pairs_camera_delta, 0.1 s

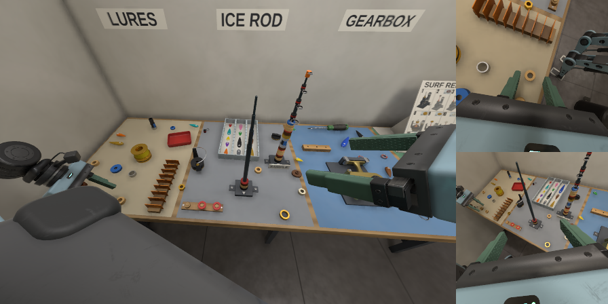R 170 11 231, -44 -2 90, 82 -41 40, 110. L -388 133 490, 57 55 61, 6 72 -69, 46. Base. Head 26 46. Camera 506, 0 -70 -72

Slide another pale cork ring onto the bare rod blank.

R: position x=+0 y=+0 z=+0 | L: position x=+5 y=+9 z=+11 rotation rx=+0.5 ry=+3.3 rz=-3.2 | base forward=+0 left=+0 turn_left=+0.0
